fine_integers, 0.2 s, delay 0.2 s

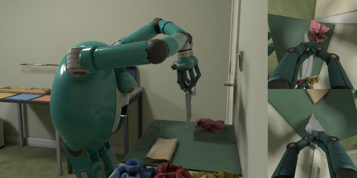R 442 35 1057, 18 -1 -98, -83 53 -16, 0, tips 0 -4 146, 12 6 147, -12 4 146. L 447 221 1055, 20 0 -98, 98 8 20, 0, tips 0 6 146, 12 -5 147, -12 2 145. Base. Camera 572 -1354 1299, -27 95 -17, 96 27 -1
44200,3510,105721,-14381,26104,-1429,0,0,-401,14562,1151,625,14693,-1151,357,14590,44743,22089,105475,20232,21976,1975,0,0,595,14558,1152,-538,14747,-1151,183,14461,0,0,0

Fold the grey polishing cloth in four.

43913,4698,103158,-14474,26289,-1243,28,0,942,13865,1152,-528,14149,-1152,-479,14137,44563,23023,102881,20324,22218,1739,0,0,-744,13885,1152,765,14179,-1151,700,14203,-14,-5,-1
